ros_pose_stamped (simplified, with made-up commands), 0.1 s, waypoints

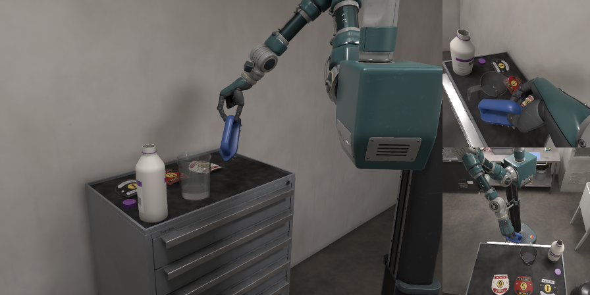R 390 -373 276, 0 8 -100, 96 -29 -2, 20, tips 16 29 124, 25 64 125, 6 64 125, -10 43 56, -22 42 51. Camera 318 859 557, 8 -95 -30, -100 -8 -1
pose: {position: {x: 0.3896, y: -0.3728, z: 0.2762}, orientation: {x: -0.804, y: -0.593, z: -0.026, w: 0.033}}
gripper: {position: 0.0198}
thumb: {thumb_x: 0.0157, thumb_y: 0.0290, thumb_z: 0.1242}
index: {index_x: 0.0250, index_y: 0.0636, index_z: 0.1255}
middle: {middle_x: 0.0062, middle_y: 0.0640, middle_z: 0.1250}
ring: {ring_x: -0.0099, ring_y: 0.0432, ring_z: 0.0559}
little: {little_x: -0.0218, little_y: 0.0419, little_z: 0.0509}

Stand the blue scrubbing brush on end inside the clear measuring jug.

pose: {position: {x: 0.4096, y: -0.3531, z: 0.2991}, orientation: {x: -0.786, y: -0.617, z: 0.032, w: -0.013}}
gripper: {position: 0.0054}
thumb: {thumb_x: 0.0207, thumb_y: 0.0620, thumb_z: 0.1102}
index: {index_x: 0.0214, index_y: 0.0446, index_z: 0.1184}
middle: {middle_x: 0.0054, middle_y: 0.0493, middle_z: 0.1185}
ring: {ring_x: -0.0101, ring_y: 0.0430, ring_z: 0.0557}
little: {little_x: -0.0213, little_y: 0.0415, little_z: 0.0513}
